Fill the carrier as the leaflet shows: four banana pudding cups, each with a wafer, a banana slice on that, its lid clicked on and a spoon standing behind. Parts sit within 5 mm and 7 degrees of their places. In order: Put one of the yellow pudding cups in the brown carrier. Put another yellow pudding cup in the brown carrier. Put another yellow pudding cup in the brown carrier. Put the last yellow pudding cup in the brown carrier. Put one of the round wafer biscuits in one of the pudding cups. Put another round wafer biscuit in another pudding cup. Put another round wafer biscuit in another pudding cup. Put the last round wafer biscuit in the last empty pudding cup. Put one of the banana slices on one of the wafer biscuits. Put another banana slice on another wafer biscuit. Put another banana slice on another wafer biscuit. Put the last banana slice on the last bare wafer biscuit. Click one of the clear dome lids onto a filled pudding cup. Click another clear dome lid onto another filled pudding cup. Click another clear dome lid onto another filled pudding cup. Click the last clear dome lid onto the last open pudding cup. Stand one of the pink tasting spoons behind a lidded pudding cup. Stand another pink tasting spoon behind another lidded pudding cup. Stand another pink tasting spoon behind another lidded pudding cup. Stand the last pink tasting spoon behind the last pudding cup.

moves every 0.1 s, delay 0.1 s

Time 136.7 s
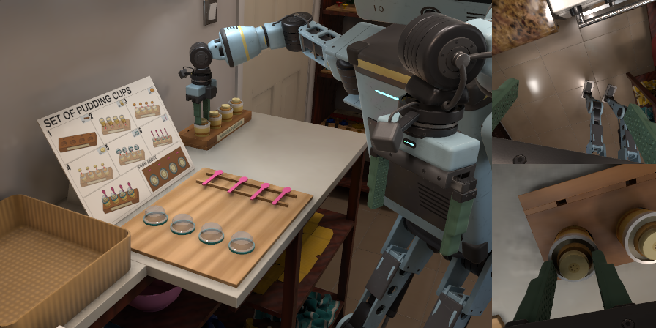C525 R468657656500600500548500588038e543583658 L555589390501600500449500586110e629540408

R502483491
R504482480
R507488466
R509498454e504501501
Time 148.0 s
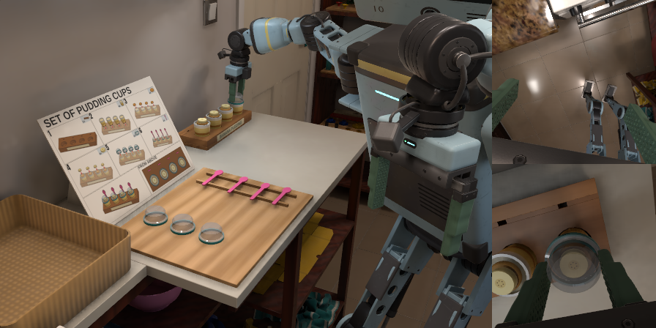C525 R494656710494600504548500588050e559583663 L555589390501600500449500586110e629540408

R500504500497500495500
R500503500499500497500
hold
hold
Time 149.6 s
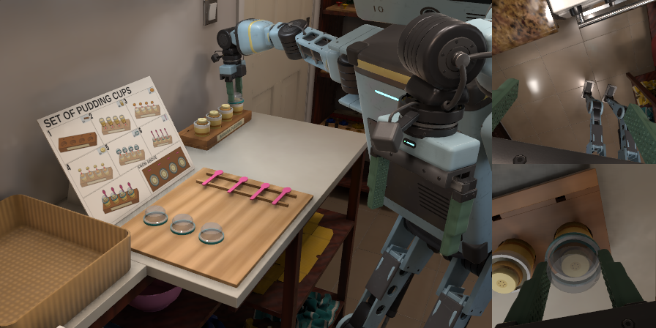C525 R494656710508600496548500588050e544588658 L555589390501600500449500586110e629540408

R501503500503500506500
R501504500503500505500
R500503500501500503500
hold
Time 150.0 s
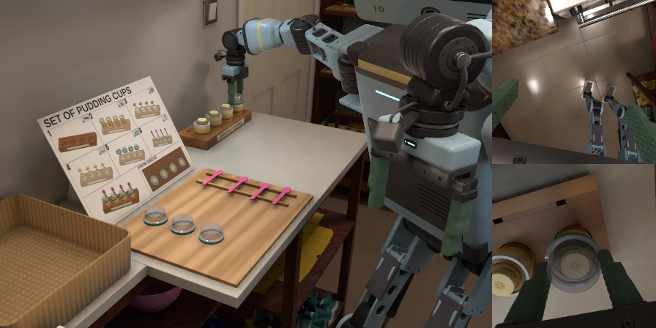C525 R494656710500600501548499588050e551585661 L555589390501600500449500586110e629540408

hold
R500496500
R500489500
R501486500
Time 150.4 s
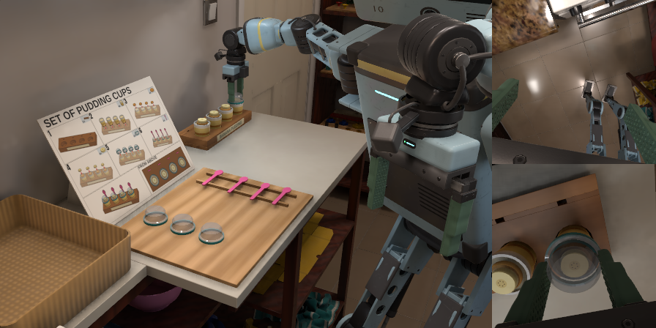C525 R494655710500600500548500588050e552585661 L555589390501600500449500586110e629540408

R500487499
hold
R500500500
hold
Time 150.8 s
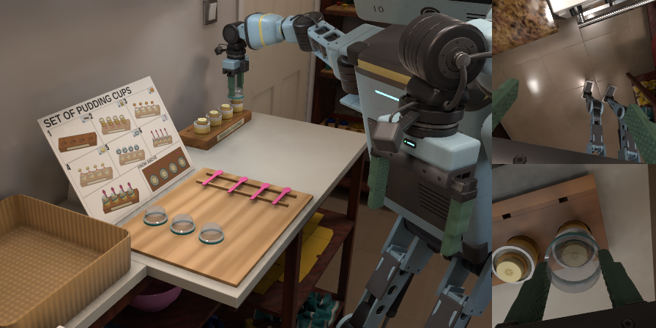C525 R494651710500600500548500588050e553583661 L555589390501600500449500586110e629540408

hold
hold
R501504500503500504500
R501509500504500507500
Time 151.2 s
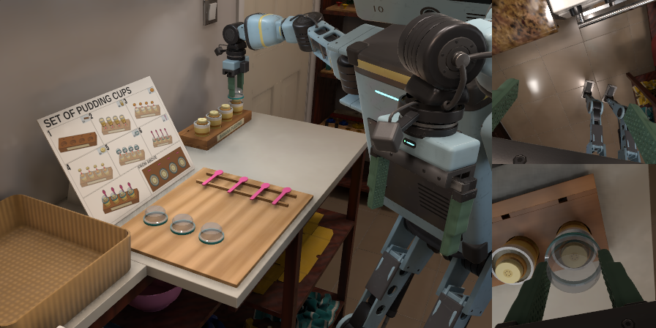C525 R494651710499600500548500588050e553583661 L555589390501600500449500586110e629540408

R502509500503500506500
R501507500502500504500
R500506500
R499504500501500501500
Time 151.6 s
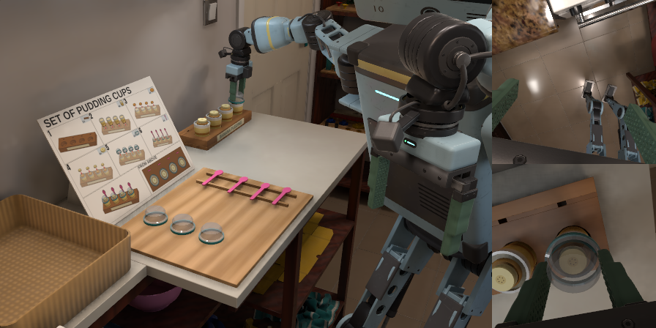C525 R495655710492600505548500588050e560582663 L555589390501600500449500586110e629540408

R499502500
R499500501
hold
R499501501
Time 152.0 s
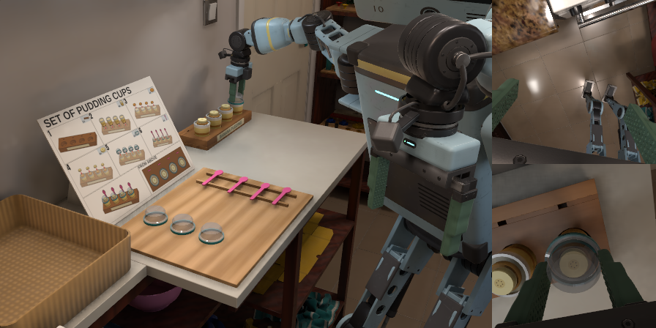C525 R494655710491599505548500588050e560583663 L555589390501600500449500586110e629540408

R499502501498500497500
R499502500497500495500
R499503500497500494500
R501503500497500495500
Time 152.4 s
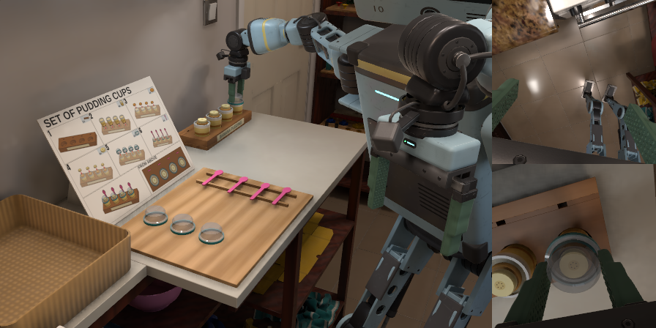C525 R494656710496600502548500588050e556584662 L555589390501600500449500586110e629540408

R500502500498500497500
R500500500
hold
hold
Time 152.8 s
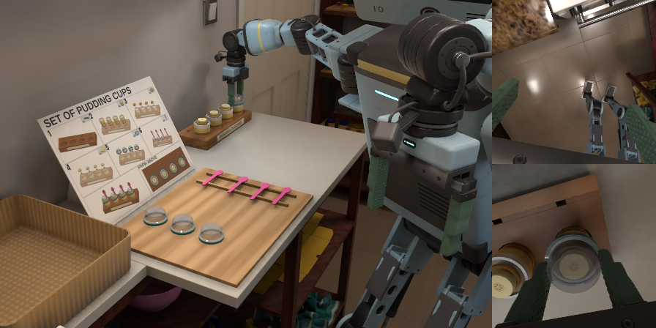C525 R494657710500600500548500588050e552586661 L555589390501600500449500586110e629540408

R500504500
R500507500
R500508500
R500511500
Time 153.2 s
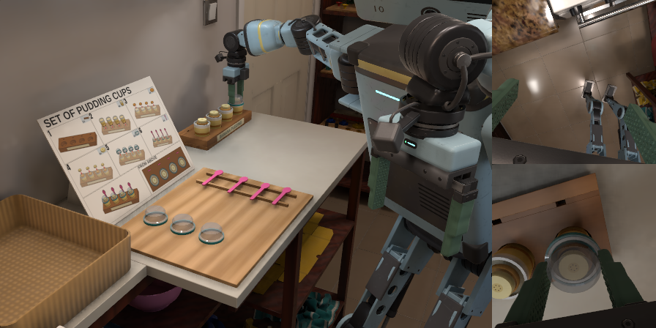C525 R494657710499600500548500588050e552586661 L555589390501600500449500586110e629540408

R499513500
R499513500
hold
R500512501
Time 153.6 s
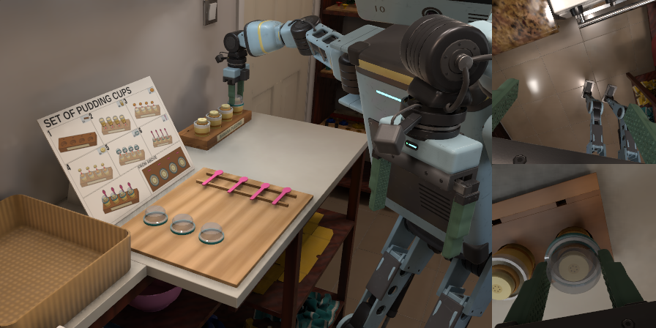C525 R494658710499600500548501588050e551586661 L555590389501600500449500586110e629540408

R500509501
R500506501
R500504500
R500502500
hold
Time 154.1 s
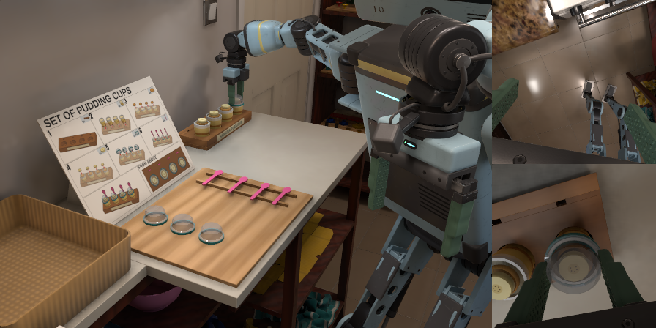C525 R494658710499600500548501588050e552586661 L555589390501600500449500586110e629540408

R500502501
hold
hold
R500500500500500500500
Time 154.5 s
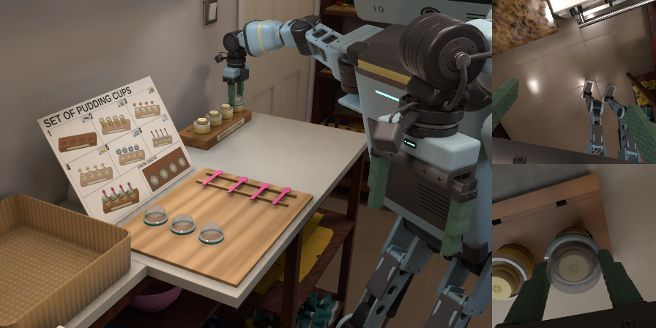C525 R494658710499600500548501588050e551586661 L555589390501600500449500586110e629540408

hold
hold
hold
R500500500500500500510
R500501500500500500508
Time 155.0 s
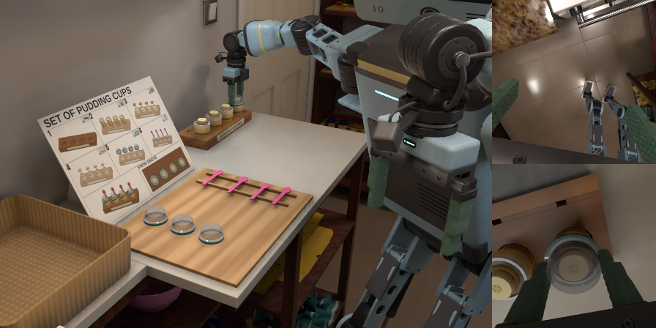C525 R494658710499600500548501588050e552586661 L555589390501600500449500586110e629540408

hold
hold
R500498500
R500493500501500499500
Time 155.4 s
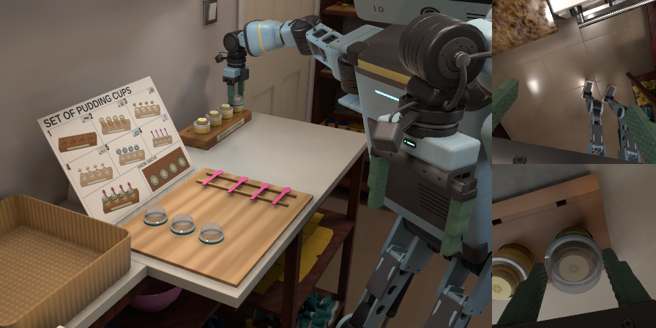C525 R494658710499600499548501588058e552586661 L555589390501600500449500586110e629540408

R500485499501500499508
R499475495
R499473486
R499483471
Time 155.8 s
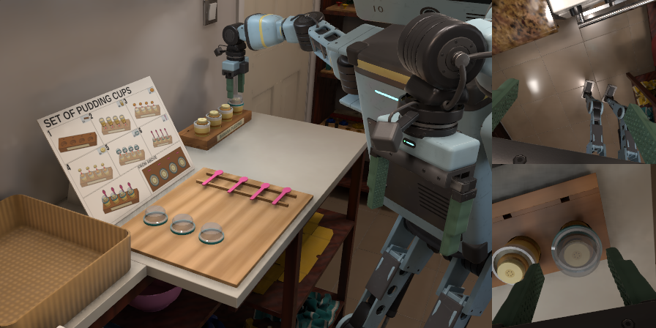C525 R494650709500600500548500588066e553583661 L555589390501600500449500586110e629540408

R498495458
R496501450
R496503447
R497504447
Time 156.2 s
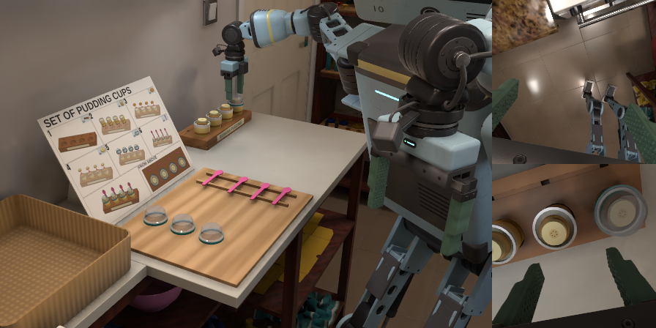C525 R493647690500600501548499588066e563576662 L555589390501600500449500586110e629540408

R497504447
R497505447
R496504446
R496504447e497500500
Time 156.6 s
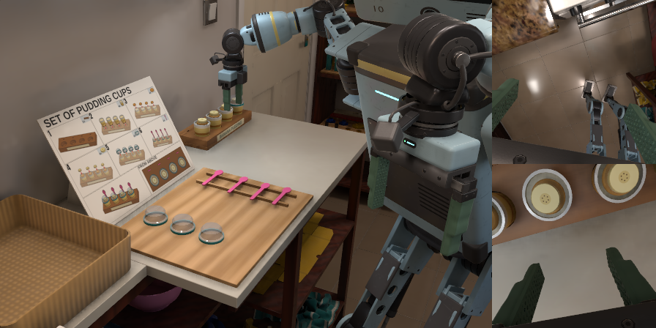C525 R493649666500600501548499588066e567572662 L555589390501600500449500586110e629540408

R496504447e494503500
R496504447
R497504447
R497504447500500501500
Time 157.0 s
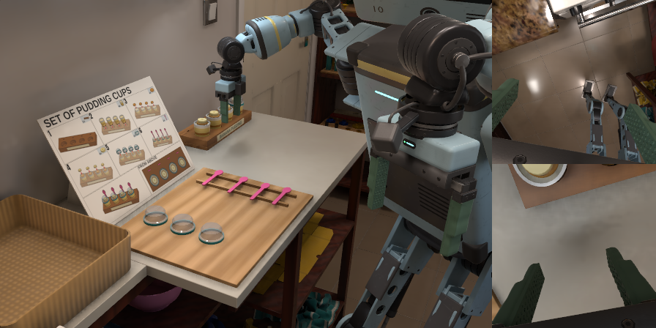C525 R492650643501600500548499588066e564572662 L555589390501600500449500586110e629540408

R496504447
R496504447
R497504447e473516497
R497504447
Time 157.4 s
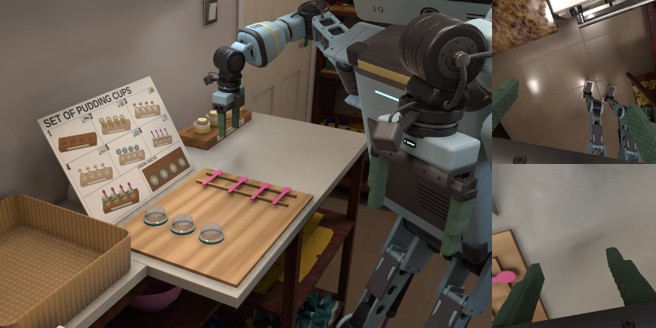C525 R491652620500600501548499588066e555574660 L555589390501600500449500586110e629540408

R496503447
R496504447
R496504447499500500500
R497504447
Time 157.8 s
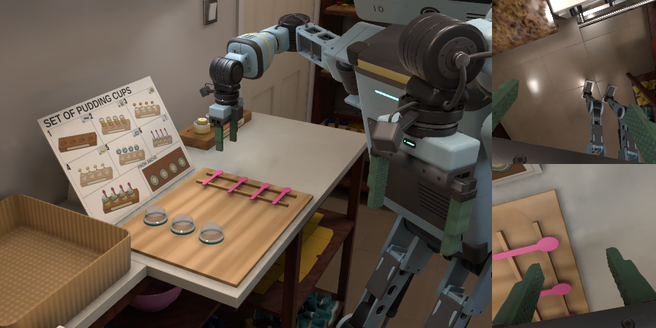C525 R490653596500600501548499588066e540583656 L555589390501600500449500586110e629540408

R497504448
R497504447
R496503447
R496503447
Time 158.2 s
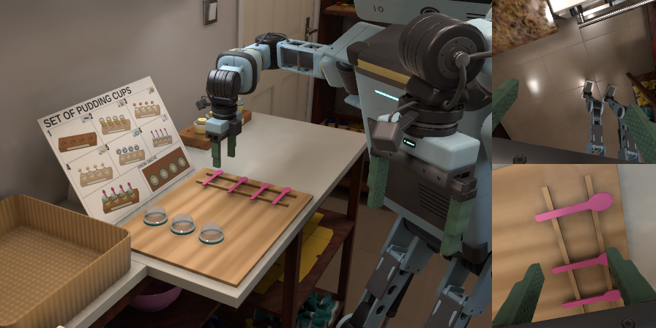C525 R489655570501600500548499588066e518598642 L555589390501600500449500586110e629540408

R497504447e465521460
R497504447
R496503447
R497504447
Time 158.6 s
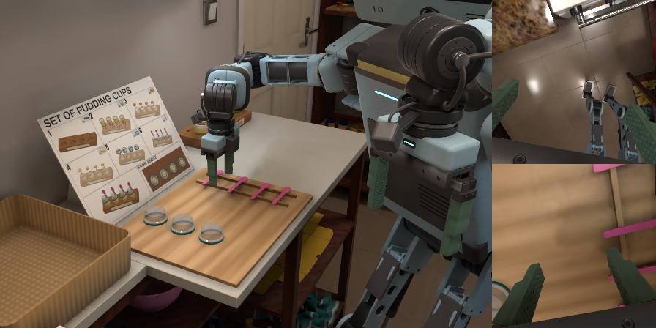C525 R489656547501600501548499588066e504608622 L555589390501600500449500586110e629540408

R497504448
R497504448
R497504448
R497503451
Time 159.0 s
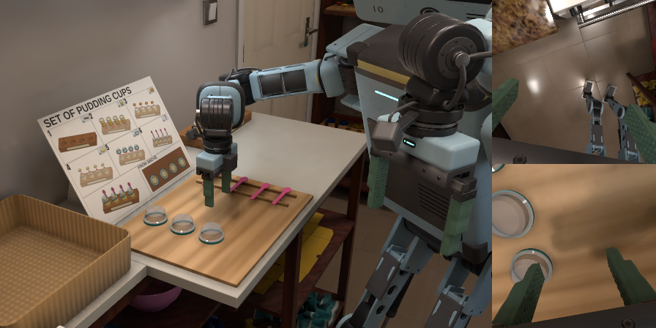C525 R488658527501600501548499588066e498612605 L555589390501600500449500586110e629540408

R497502459499500501500
R499502472
R499502484e498498486
hold
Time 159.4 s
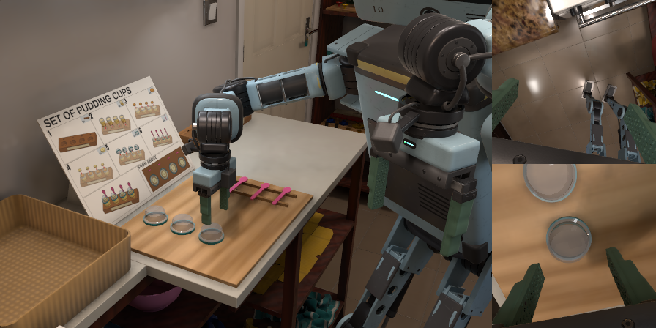C525 R488659511500600501548499588066e496615588 L555589390501600500449500586110e629540408

R500499499
hold
R500500500
R499502501
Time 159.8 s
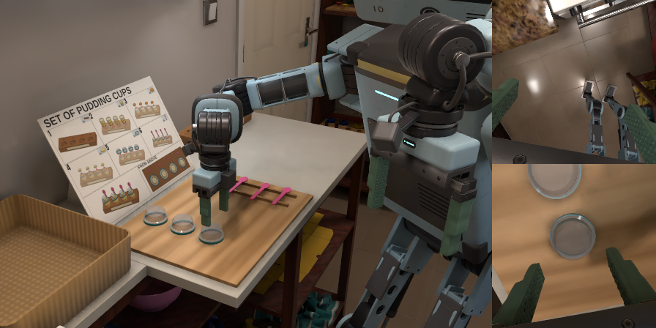C525 R487658510500600500548500588066e495614587 L555589390501600500449500586110e629540408

R497507503
R495514504
R496522504
R497525503
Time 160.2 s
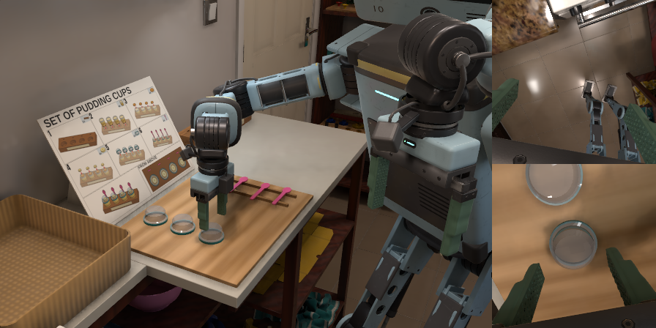C525 R486663511500600500548500588066e496615588 L555589390501600500449500586110e629540408

R499521502
R500513500
R500506500
hold
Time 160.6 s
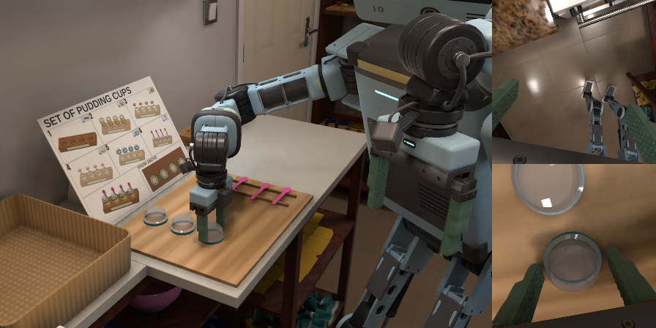C525 R485671512500600500548500588066e497619589 L555589390501600500449500586110e629540408

R500500500500500500481
hold
hold
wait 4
R500500500500500500495
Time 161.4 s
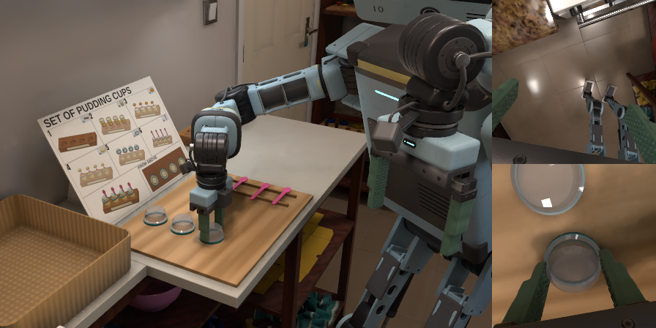C525 R485671512500600500548500588050e497619589 L555589390501600500449500586110e629540408

hold
hold
hold
R500500500500500500490
hold
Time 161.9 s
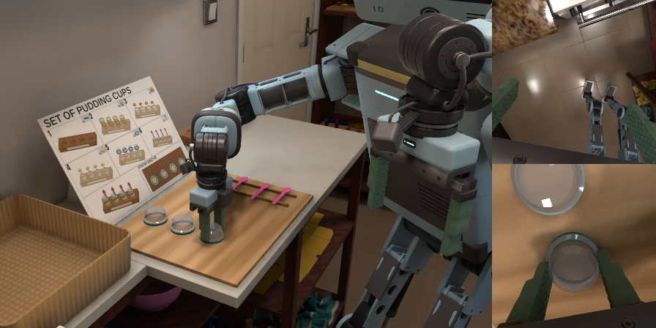C525 R485671512500600500548500588045e497619589 L555589390501600500449500586110e629540408

hold
R500500500500500500503
hold
hold
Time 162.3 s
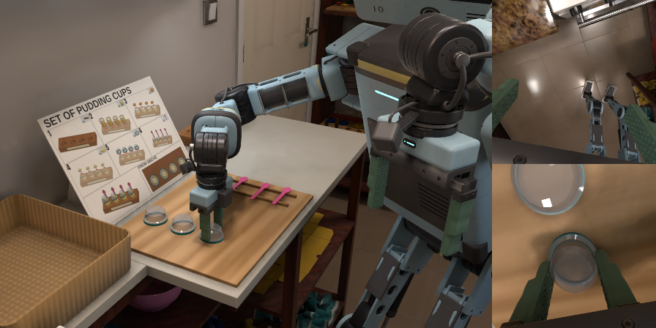C525 R485671512500600500548500588046e497619589 L555589390501600500449500586110e629540408

R500496500
R500489501
R500480510
R500473522
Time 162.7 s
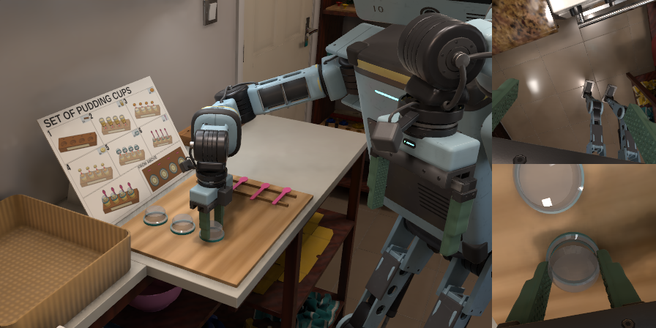C525 R486669512500600500548500588047e497619589 L555589390501600500449500586110e629540408

R501476535
R501486547
R502493554
R502495555
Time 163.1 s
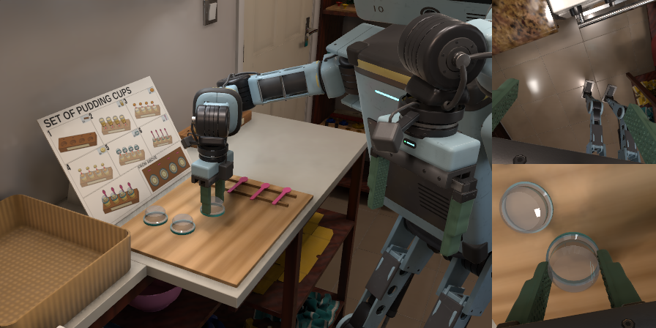C525 R485659526500600500548500588048e498614603 L555589390501600500449500586110e629540408

R501495554
R501495554e523480548
R502494554
R502494554
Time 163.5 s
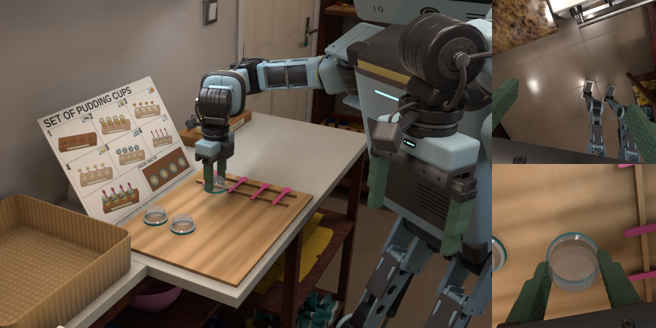C525 R485657550500600500548501588047e506607625 L555589390501600500449500586110e629540408

R502495554
R501495555
R501495555
R502494554
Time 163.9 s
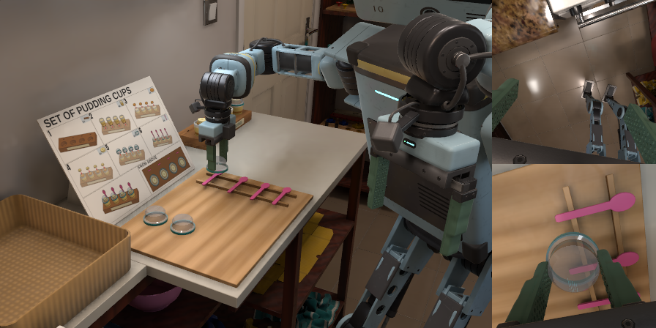C525 R485655574500600499548501588047e520597644 L555589390501600500449500586110e629540408

R502494554501500500500
R502495554
R501495554501500499500e534479515
R501494555e533482512
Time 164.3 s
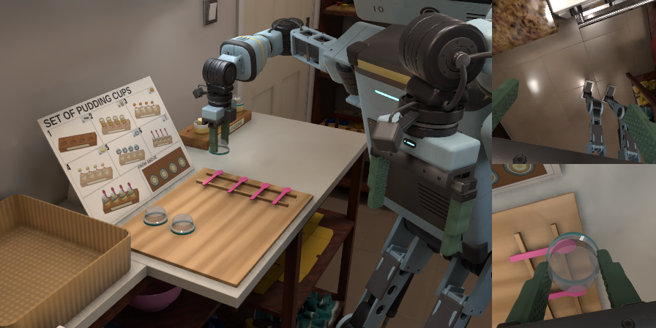C525 R486653598500600500548500588047e537584655 L555589390501600500449500586110e629540408

R501494554e532483510
R502495554
R502495554
R502495555
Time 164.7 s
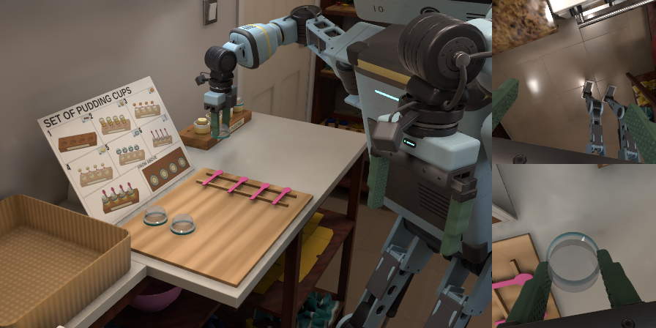C525 R485650622500600500548500588047e550577660 L555589390501600500449500586110e629540408

R501494554
R501494554e515497502
R501495554e511500502
R501495554e507501502
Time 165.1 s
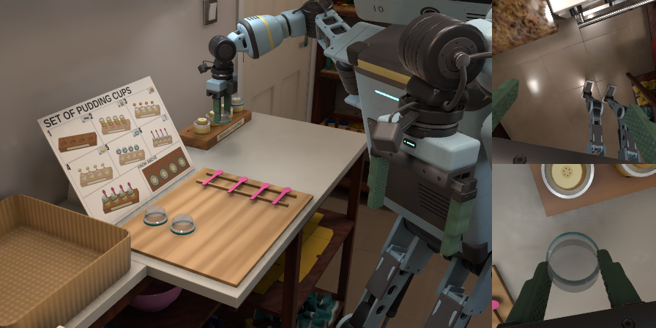C525 R485648646500600500548500588047e558573661 L555589390501600500449500586110e629540408

R502494554
R502495554
R501495554
R501495554
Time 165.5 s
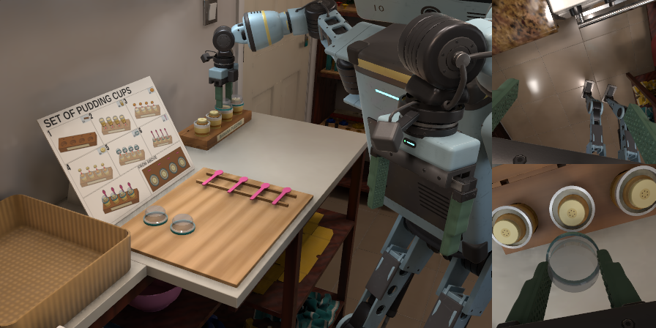C525 R485646670500600500548500588047e560574662 L555589390501600500449500586110e629540408

R502499547500500499500
R501506535
R500512521
R500515509
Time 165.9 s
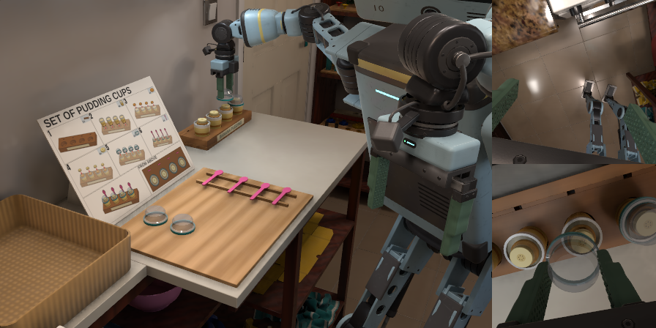C525 R485646690500600499548500588047e555577661 L555589390501600500449500586110e629540408

R500511501
hold
R500501500
hold
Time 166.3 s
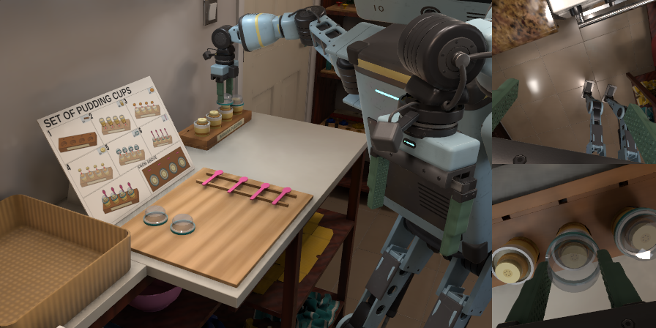C525 R485650692500600500548500588048e554579661 L555589390501600500449500586110e629540408

R500500500500500500497
R501503499501500503500
R503507499503500506500
R503509499504500507500
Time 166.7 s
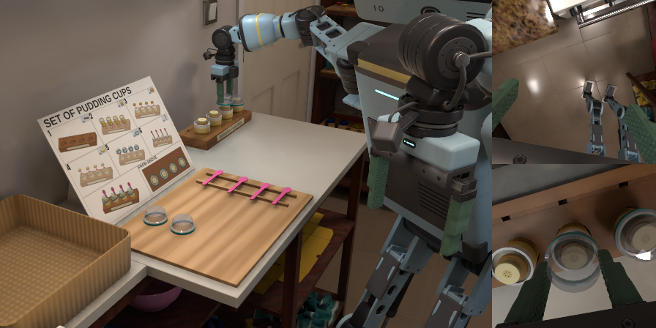C525 R485651692499600501548500588049e555578661 L555589390501600500449500586110e629540408

R502509499503500505500
R500507499501500503500
R499505500
R499503501500500500505
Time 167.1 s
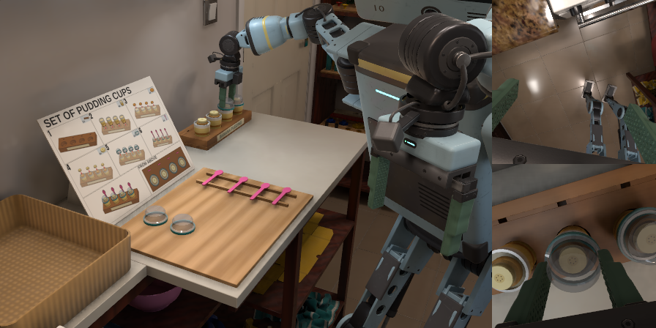C525 R486655692491599505548500588049e560577662 L555589390501600500449500586110e629540408

R498501501
hold
hold
R500501501500500498500
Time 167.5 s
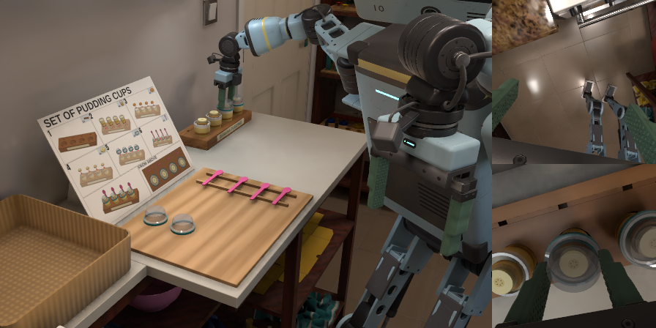C525 R485655692491599505548500588050e559578662 L555589390501600500449500586110e629540408

R500502501498500496500
R499503500497500494500
R499503500497500494500
R500502500498500496500
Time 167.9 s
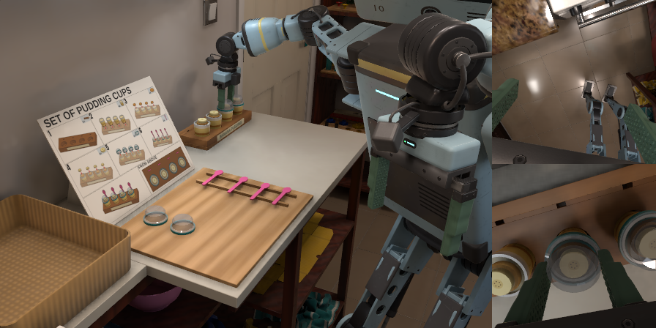C525 R485656692496600502548500588050e556579662 L555589390501600500449500586110e629540408

hold
hold
R500503500
R500506500
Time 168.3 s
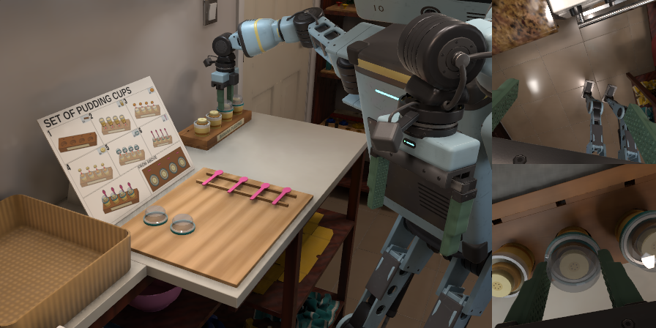C525 R485657692500600500548500588050e553580661 L555589390501600500449500586110e629540408

R500508500
R500511500
R500512500
R500512500
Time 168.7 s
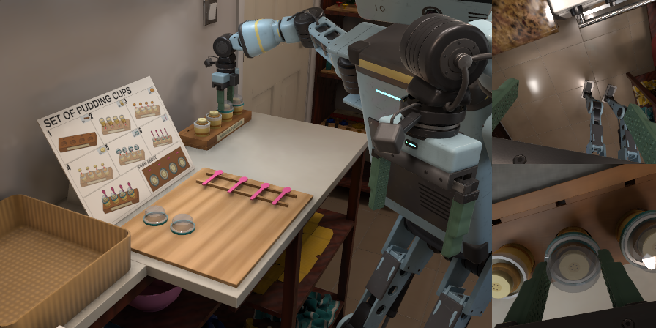C525 R486658692499600501548500588050e553580661 L555589390501600500449500586110e629540408

hold
hold
R500508500
R500505500
